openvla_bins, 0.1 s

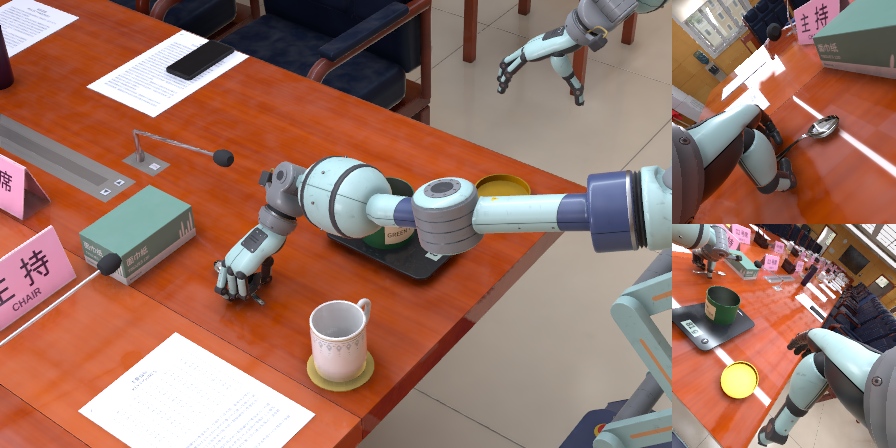R 358 -225 1956, 6 78 63, -91 -21 35, 96, tips 15 -21 117, 21 115 119, 4 116 120, -13 115 117. L -151 120 1902, 1 80 60, 76 -40 51, 13, tips 17 -27 106, 17 -67 107, 6 -43 74, -10 -40 66. Camera 2041, -5 -78 -63

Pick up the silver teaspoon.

128 128 128 128 128 128 255 128 128 128 128 128 128 128 128 128 128 128 128 128 128 128 128 128 128 32 128 126 128 128 130 128 128 128 128 128 128 128
